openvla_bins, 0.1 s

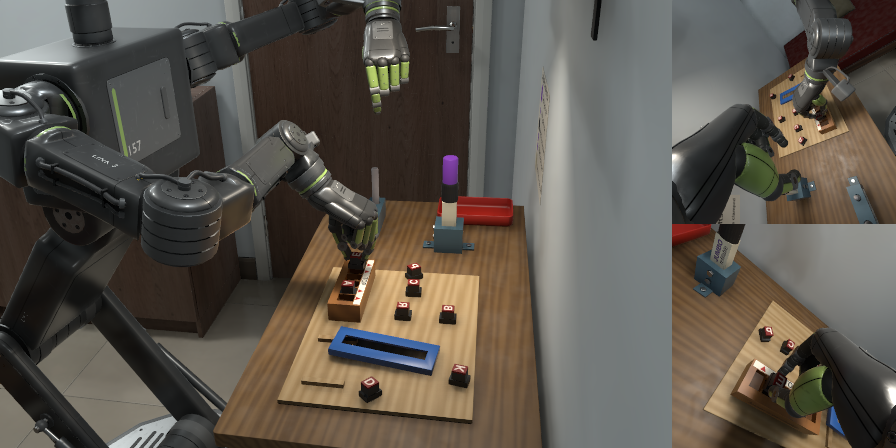R 35 50 1140, 7 89 44, 97 4 -22, 5, tips 17 33 124, 15 60 126, 7 45 62, -10 43 56, -22 42 51. L 72 -214 1192, 5 89 45, 3 -45 89, 20, tips 15 -22 124, 15 -71 125, 7 -43 74, -10 -40 66, -21 -39 60. Base. Camera 625, -5 -89 -44

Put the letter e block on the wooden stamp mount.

128 128 128 128 128 128 0 128 128 128 128 128 128 128 128 128 128 128 128 128 128 128 128 128 128 128 128 128 52 128 128 128 128 128 128 128 128 128 128 128 128 128 128 128 128 128 128
